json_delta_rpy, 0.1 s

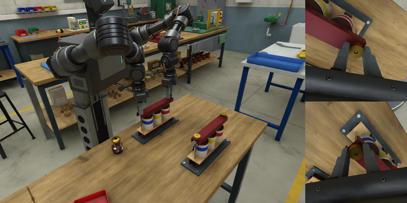R 360 -94 176, 0 0 -100, -70 72 0, 27. L 422 121 177, 1 -1 -100, -2 100 -1, 27. Base. Camera 832 -769 695, -44 75 -49, 87 49 -3

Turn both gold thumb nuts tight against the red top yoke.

{"right": {"grip": 0.38}, "left": {"grip": 0.38}}
